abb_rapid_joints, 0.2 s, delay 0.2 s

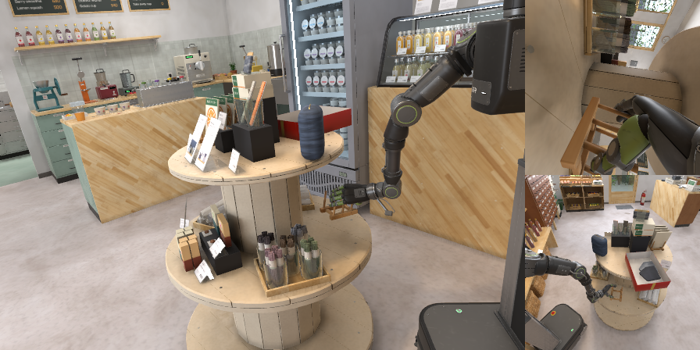R joints 53 14 -3 52 7 70 -46, 455 -352 607, 47 -70 -54, 88 40 24, 79, tips 16 -1 112, 25 98 110, 6 92 114, -12 93 112, -28 92 94. Torso joints 788. Camera 531 968 1230, 16 -93 -34, -98 -13 -12
MoveAbsJ [53.5,13.5,-3.3,52.2,6.9,69.9,-46.3], vmax, fine, tool0;
g_MoveTo 79.0;
Set_thumb [15.9,-0.6,112.3];
Set_index [25.1,97.7,109.8];
Set_middle [6.4,91.5,114.3];
Set_ring [-11.5,93.1,111.6];
Set_little [-28.5,91.9,93.8];
Set_torso [787.9];

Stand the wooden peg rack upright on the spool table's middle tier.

MoveAbsJ [52.3,14.0,-2.2,50.5,6.3,69.4,-46.9], vmax, fine, tool0;
g_MoveTo 64.4;
Set_thumb [15.1,13.2,113.3];
Set_index [24.2,89.5,111.6];
Set_middle [6.5,84.9,114.7];
Set_little [-28.5,92.6,93.9];
Set_torso [755.3];
